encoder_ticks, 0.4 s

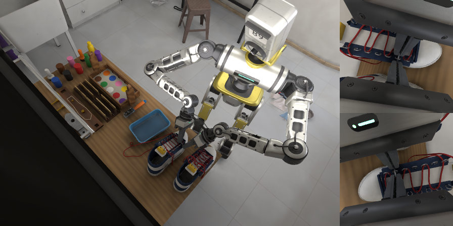R joints 41 51 -60 134 28 -80 -12, 426 -147 871, 63 15 -76, 78 -17 60, 3. L joints 86 15 -108 106 40 -44 4, 440 -108 865, 44 -55 -71, -78 17 -61, 3. Torso joints 373. Base. Camera 824 -43 1859, -45 -20 -87, -49 87 5
2518,2626,1367,3568,2366,1138,1914,3,3031,2217,819,3249,2504,1543,2095,3,373,0,0,2048

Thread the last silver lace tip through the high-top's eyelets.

2518,2626,1367,3568,2366,1139,1913,14,3031,2215,819,3246,2505,1544,2094,0,373,0,0,2048
